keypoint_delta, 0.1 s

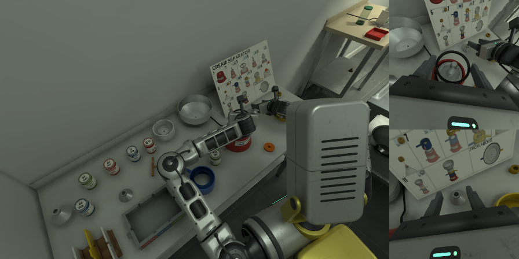R 299 777 786, -30 57 77, 93 0 36, 56. L 169 672 615, 12 60 79, 99 0 -15, 82. Base. Camera 873, -4 78 63, 100 6 0

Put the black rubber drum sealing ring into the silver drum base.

R500500500 L500530500490500501510500499 B500500500
